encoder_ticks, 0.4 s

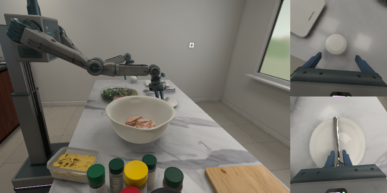R joints 62 2 29 0 -74 -48, 863 -270 41, 28 -2 -96, 69 -69 22, 24. L joints 37 13 72 33 -101 110, 707 285 39, 15 -37 -92, -95 -32 -2, 110. Torso joints 839. Camera 574 -1234 462, 17 91 -38, 98 -17 5
2751,2071,2374,2051,1207,1505,24,2470,2194,2868,2427,900,3303,110,839

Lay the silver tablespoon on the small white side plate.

2705,2073,2600,2054,1027,1506,24,2470,2195,2868,2427,900,3303,110,839
